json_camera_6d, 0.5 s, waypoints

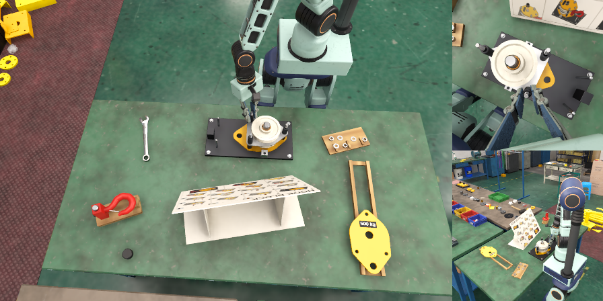R 94 -136 1171, 15 58 80, -80 55 -24, 19. Base. Camera 1096, -2 -44 -90
{"arm": {"position": [0.094, -0.136, 1.171], "rotation": [0.579, 0.609, -0.542, -0.802, 0.546, -0.243], "gripper": 0.019}, "base": [0.000, 0.000, 0.000]}

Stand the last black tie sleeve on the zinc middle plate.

{"arm": {"position": [0.094, -0.136, 1.172], "rotation": [0.579, 0.610, -0.541, -0.802, 0.546, -0.242], "gripper": 0.029}, "base": [0.000, 0.000, 0.000]}
